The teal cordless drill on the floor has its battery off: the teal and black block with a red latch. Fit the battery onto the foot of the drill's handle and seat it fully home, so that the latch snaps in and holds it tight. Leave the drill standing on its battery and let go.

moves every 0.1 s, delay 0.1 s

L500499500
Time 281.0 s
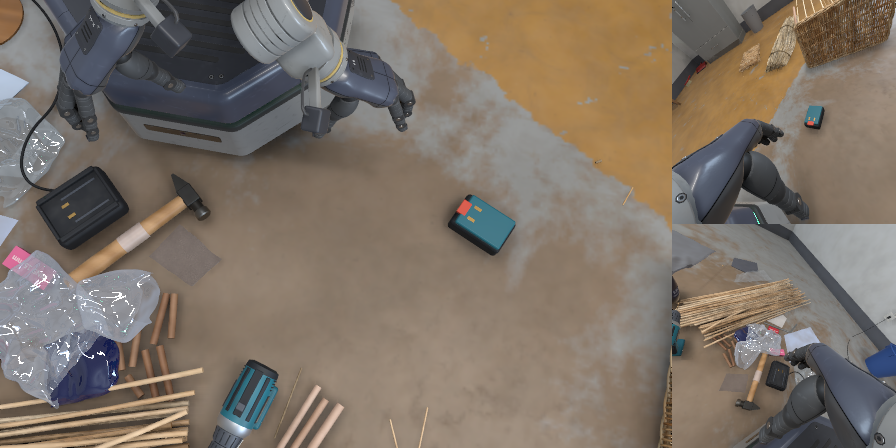C575 R437653332510599494412506453096t515488623i521606624m504606625r487607622l472604602e438645410 L507678337492599489402491484096t515512623i521394624m504394625r487393622l472396602e481663406

R500502501 L500502500e500503500
R499509501e500510500 L500509501e499510501
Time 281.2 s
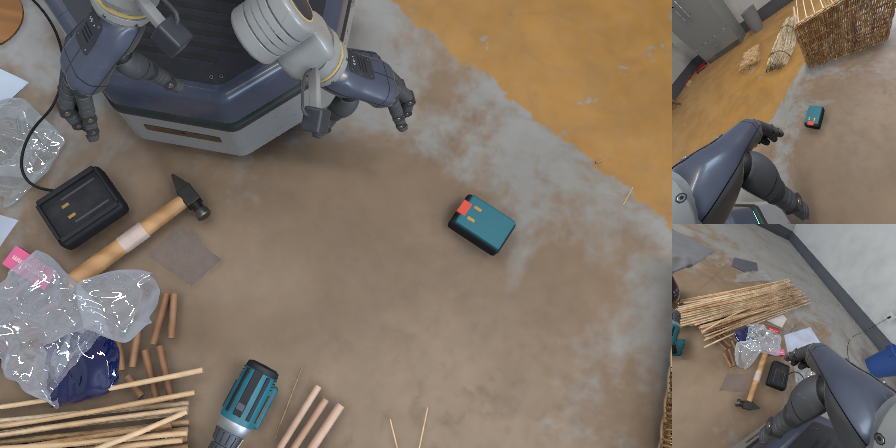C575 R437654332510599494412506453096t515488623i521606624m504606625r487607622l472604602e438646410 L507678336492599490402491484096t515512623i521394624m504394625r487393622l472396602e481664405

R499516501e500517500 L499516501e500517501
R500519500e500520500 L500518500e501520500
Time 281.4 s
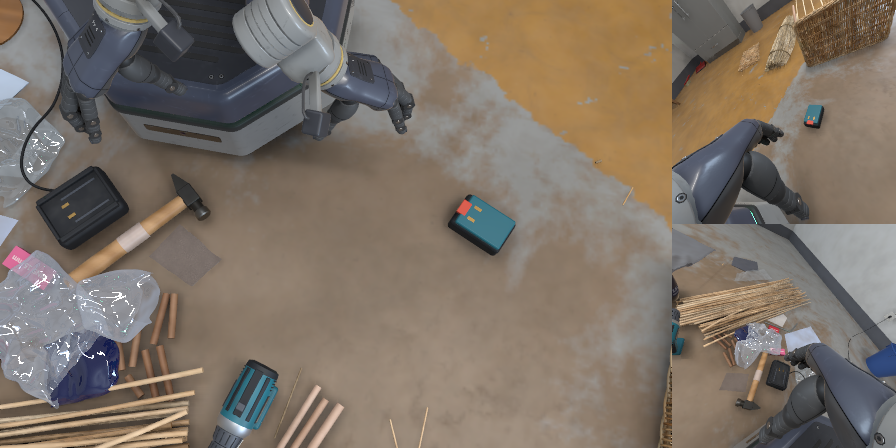C575 R437659332510599494412506453096t515488623i521606624m504606625r487607622l472604602e438649410 L507683337492599490402491484096t515512623i521394624m504394625r487393622l472396602e481667406

R500515500e501516500 L500515500e501517499
Re501508500 Le500509500
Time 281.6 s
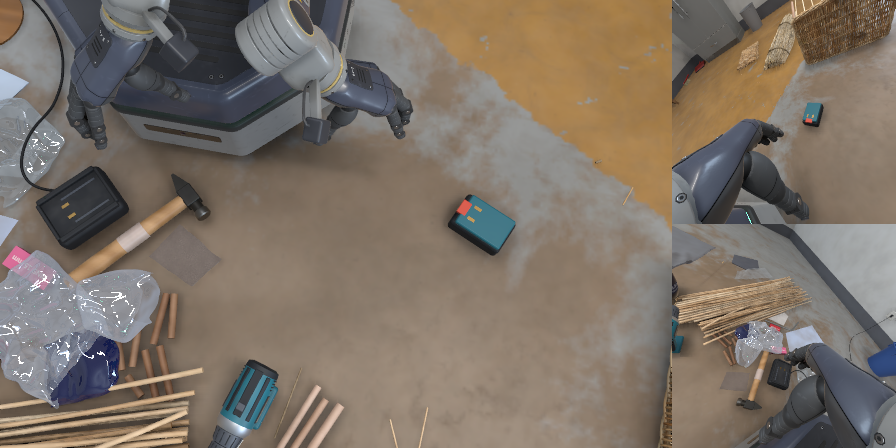C575 R437662332509599494412506453096t515488623i521606624m504606625r487607622l472604602e438653410 L507686337492599490402491484096t515512623i521394624m504394625r487393622l472396602e481671405

hold
hold
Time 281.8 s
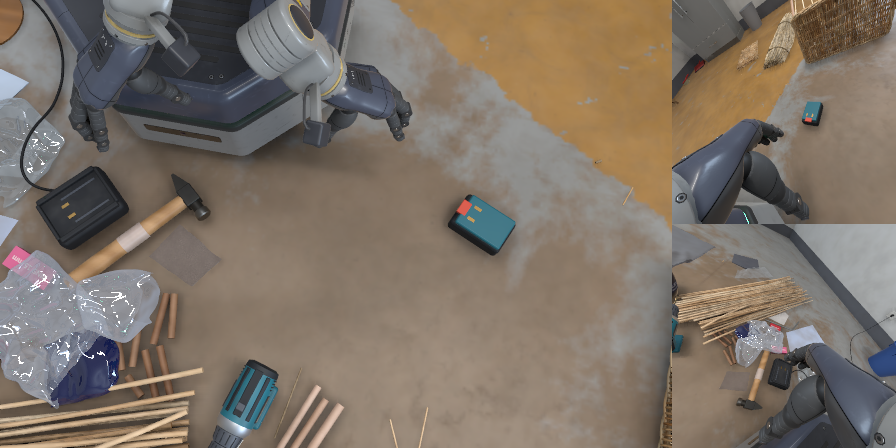C575 R437661332510599494412506453096t515488623i521606624m504606625r487607622l472604602e438653410 L507686336493599489402491484096t515512623i521394624m504394625r487393622l472396602e481672405

hold
hold
R491495502 L495502489498502500500
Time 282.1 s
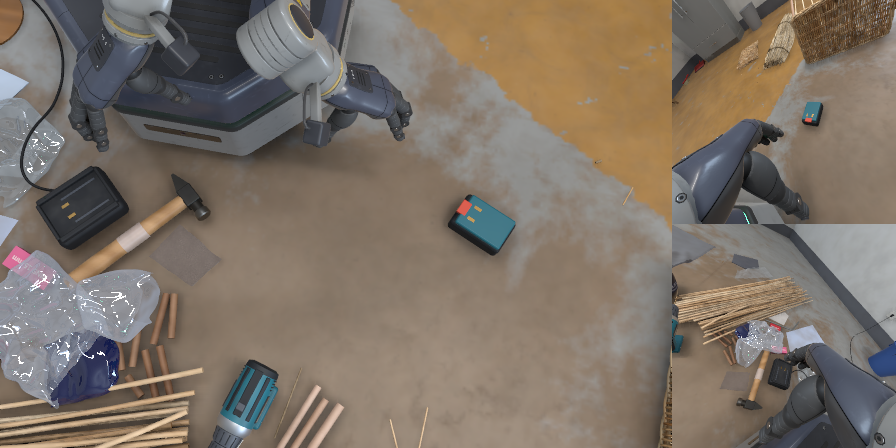C575 R437661332510599494412506453096t515488623i521606624m504606625r487607622l472604602e438653410 L507686336492599490402491484096t515512623i521394624m504394625r487393622l472396602e481671405

R483490504 L489504477497505500500t500499500r500501500l500501500
R479487505 L484504467496507499500t500495502i500503501m500502500
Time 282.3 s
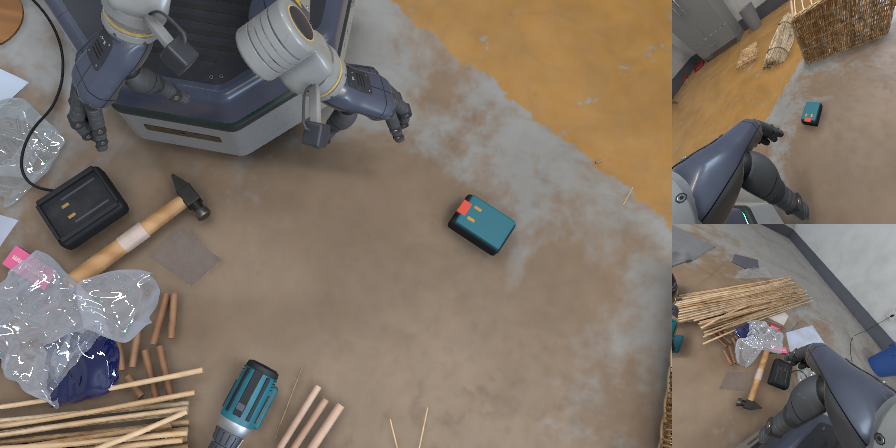C575 R433659332510599494412506453096t515488623i521606624m504606625r487607622l472604602e438654409 L505687332492599488401490487096t515512623i521394624m504394625r487393622l472396602e484672403

R479487505 L481505461495509499500t500499500i500502500r500502500l500501500
R481488504 L479506457494510500500i500501500l500502501
